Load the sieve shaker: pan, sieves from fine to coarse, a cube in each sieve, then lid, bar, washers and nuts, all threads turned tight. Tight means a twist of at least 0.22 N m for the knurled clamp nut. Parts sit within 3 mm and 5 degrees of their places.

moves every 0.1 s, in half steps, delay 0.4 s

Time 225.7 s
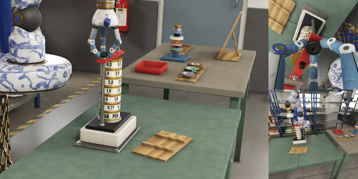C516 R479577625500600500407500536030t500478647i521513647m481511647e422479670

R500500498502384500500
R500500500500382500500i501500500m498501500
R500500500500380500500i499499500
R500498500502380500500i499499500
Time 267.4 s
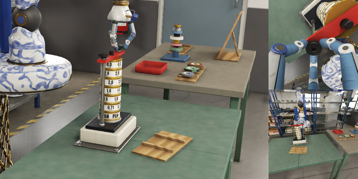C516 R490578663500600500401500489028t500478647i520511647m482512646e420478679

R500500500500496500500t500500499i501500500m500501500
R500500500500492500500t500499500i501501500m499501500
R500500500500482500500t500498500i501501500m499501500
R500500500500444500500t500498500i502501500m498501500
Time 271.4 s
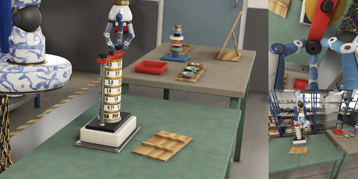C516 R490578663500600500414500552032t500477647i522513647m480512647e419478674

R500500500500618500500t500515493i484491492m515491492
R498500500500620500500i485491493
R498498500500620500500m514491493
R499498502500620500500
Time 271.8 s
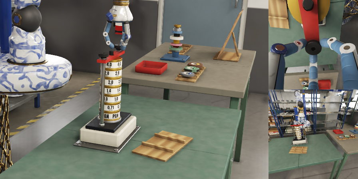C516 R490578663500600500449500586030t500477647i521512646m482511647e419478674

R499498502498620500500
R499498502500618500500
R499500502500618500500
R499498504500620500500
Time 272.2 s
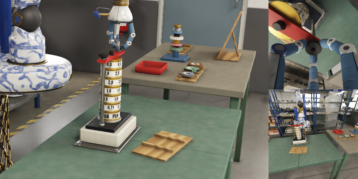C516 R490578662500600500522500598028t500478647i520512646m482511646e419478675

R499498504500620502500
R501500504500620500500t500514494i488491494m515491492
R501500504500618500500
R501498504500618500500
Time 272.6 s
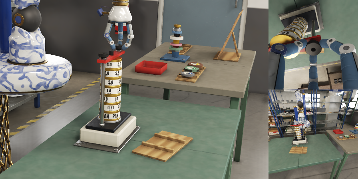C516 R490578662500600500593500537028t500478647i520512646m482511646e419478676

R501500504500618500500e499500496
R501500504500618500500
R501498504500620500500
R503498503500618500500
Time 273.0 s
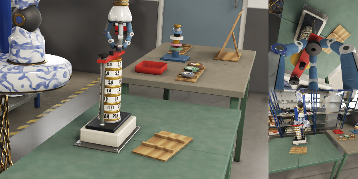C516 R490578662500600500593500462028t500478647i519512646m481511647e420478677

R503500503498618499500
R502500501498618499500
R502498501500620500500i488489494
R502498501500620500500
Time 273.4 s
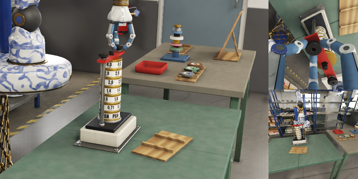C516 R489578662500600500520500402028t500478647i520512646m482511647e420478677

R502500501500620500500
R502500500498618499500
R502498500498612500500
R502498500500570500500
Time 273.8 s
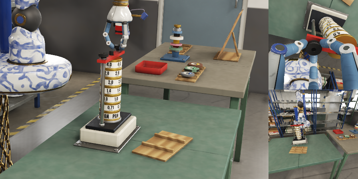C516 R489578663500600500439500421028t500478646i520512646m482512646e420478678

R502500500500528500500t500513495i486490493m513489493
hold
hold
R500498500500496500500t500510496i489493495m510492495
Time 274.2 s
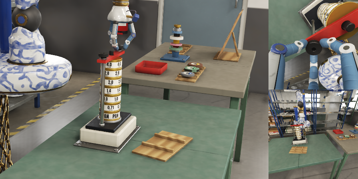C516 R490578663500600500401500489028t500478646i521511646m483512646e420478679

R500498500500494500500t500503499i496497499m504497499
R500500500500492500500t500499500i501500500m500501500
R500500500500482500500t500499500m499501500
R502500500502444500500t500498500i502500500
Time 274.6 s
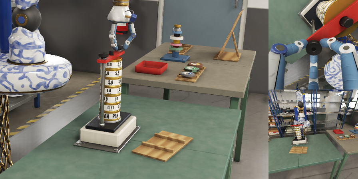C516 R490578663500600500400500495028t500478647i521512646m482511646e420478679

R501500498502404500500t500498500i502500500m498501500
R500500498502384500500t500497499i503501499m498502499
R500500498500380500500i502501500
R500498500500380500500t500499500i499500500
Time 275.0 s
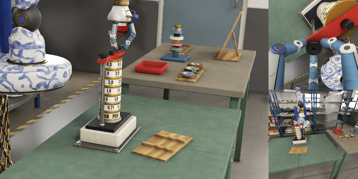C516 R490578663500600500402500483032t500476647i522513647m481512647e420478679

R500498500502380501500i499499500
R500500498502382501500
R500500500502382500500m499500500
R500500500502380500500
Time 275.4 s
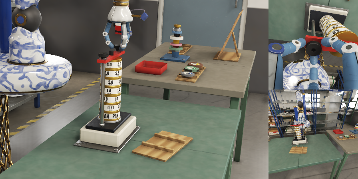C516 R490578662500600500446500416038t500473646i525514646m478514646e420478678

R500498500500380500500i500501500
R501500498500380500500
R500500500500382500500m499499501
R500500500502382501500
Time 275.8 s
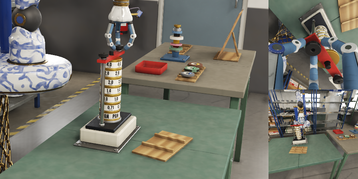C516 R490578663500600500529500404037t500473647i524513646m478514646e420478678

R500498500502380501500
R500500498500382500500
R500500500500382500500
R500498500500380500500
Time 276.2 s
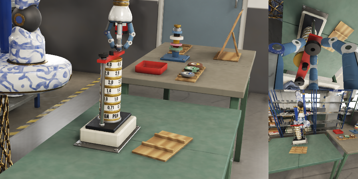C516 R490578662500600500587500451038t500473647i524514646m477514646e420478677

R500498500502380501500
R500500500502382501500
R500500500500382500500
R500500500500380500500
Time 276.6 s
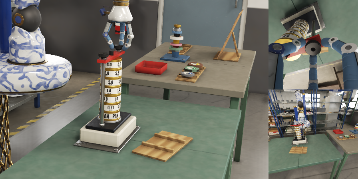C516 R490578662500600499589501545038t500473647i524514646m477513647e420478676

R500498500500380500500
R500498500502382500500
R500500500502380500500e495500489
R500500500502382500500
